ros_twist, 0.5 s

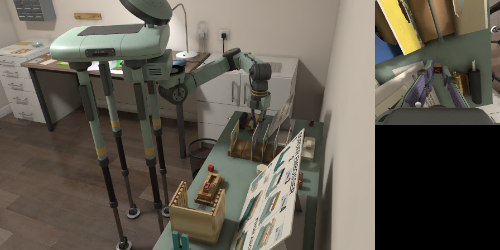R 604 -172 67, -2 -3 -100, -80 61 0, 18. Base. Camera 405 -1345 760, -8 86 -50, 100 5 -6

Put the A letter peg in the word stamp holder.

twist: {linear: {x: -0.008, y: -0.028, z: 0.201}, angular: {x: -0.10, y: -0.14, z: 0.03}}
gripper: {position: 0.013}
cmd_vel: {linear: {x: 0.000, y: 0.000}, angular: {z: 0.000}}
